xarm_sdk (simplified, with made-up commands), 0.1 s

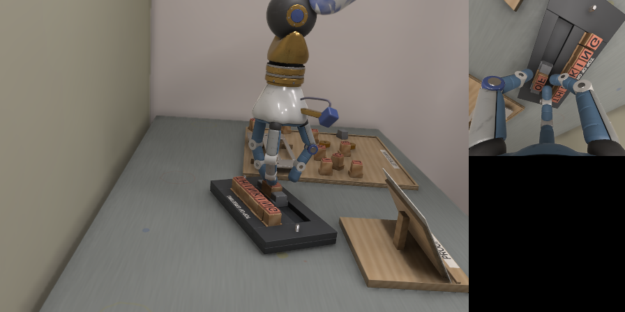R 610 47 63, 2 2 -100, 97 26 2, 25, tips 0 -34 147, 12 7 146, -12 7 147. Base. Camera 694 803 347, -2 -95 -32, -100 0 6
arm.set_servo_cartesian([610.2, 47.3, 63.5, 178.8, -1.1, 105.0])
arm.set_gripper_position(150)
arm.move_thumb(0.0, -34.2, 146.6)
arm.move_index(12.1, 6.8, 146.4)
arm.move_middle(-11.7, 7.0, 146.6)
base.move(0.0, 0.0, 0.0)

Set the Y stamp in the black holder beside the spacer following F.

arm.set_servo_cartesian([601.7, -0.7, 68.1, 179.4, -1.4, 88.0])
arm.set_gripper_position(149)
arm.move_thumb(0.0, -34.9, 146.0)
arm.move_index(12.8, 6.6, 146.3)
arm.move_middle(-11.5, 6.5, 146.3)
base.move(-0.2, 0.0, 0.0)
